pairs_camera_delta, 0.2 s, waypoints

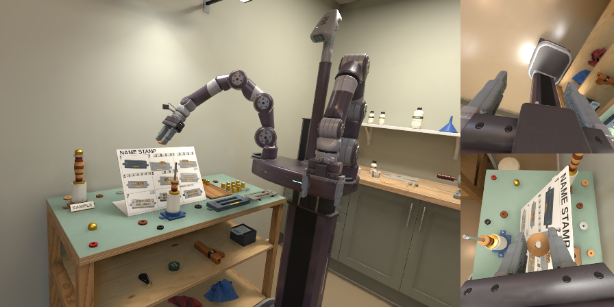R -324 -64 1230, -52 81 -28, -77 -30 57, 36. L 291 142 844, -9 98 18, -81 -17 56, 94. Base. Camera 1363, 10 -98 -18

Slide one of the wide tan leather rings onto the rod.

R: position x=+35 y=+25 z=-37 rotation rx=+2.1 ry=-6.7 rz=-4.0 grip=-10 | L: position x=+0 y=+0 z=+0 rotation rx=+0.0 ry=+0.0 rz=+0.1
